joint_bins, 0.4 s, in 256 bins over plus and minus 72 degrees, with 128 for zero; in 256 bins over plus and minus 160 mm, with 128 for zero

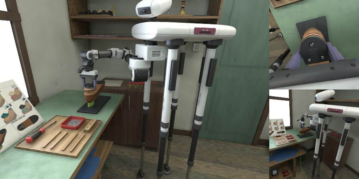R joints 96 102 -77 131 -73 91 -25, 549 -164 167, 1 1 -100, 88 -48 1, 68. Torso joints 656. Base. Camera 567 874 521, -30 -89 -35, -95 31 2

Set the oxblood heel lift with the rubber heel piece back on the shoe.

128 127 126 128 126 127 128 148 128 128 128 128
